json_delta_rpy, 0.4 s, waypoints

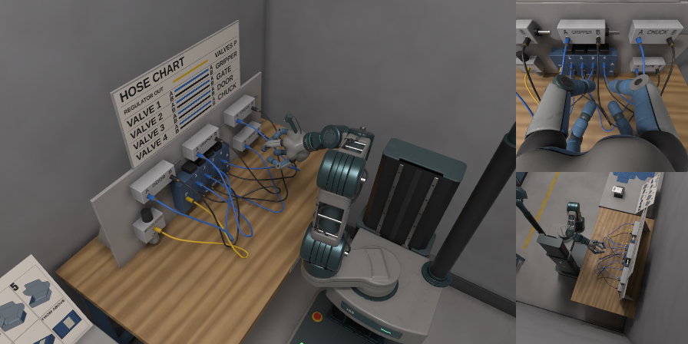R -80 -452 305, 0 -82 -58, -71 41 -58, 38, tips 0 -28 158, 29 0 157, 0 29 158, -28 0 157. Base. Camera 788 41 1146, -62 -39 -69, -54 84 1

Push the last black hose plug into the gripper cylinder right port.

{"done": true}
